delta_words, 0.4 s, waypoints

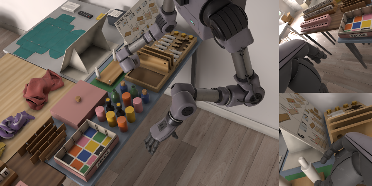R -196 1292 1431, -50 65 57, 81 12 58, 21, tips 15 21 124, 23 71 126, 5 43 74, -11 40 66, -27 38 60. L -7 1055 671, 8 100 -4, 97 -7 23, 96, tips 15 12 123, 26 -105 124, 5 -106 125, -16 -106 122, -40 -102 103. Base. Camera 1377, -7 75 66, 100 9 0

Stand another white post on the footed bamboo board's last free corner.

R right 12 up 60 near 13 tipnear 9 ccw 19 tipleft 15t500500500i500500500m500500499r500500500l500500500 L right 0t500500500 B500500500
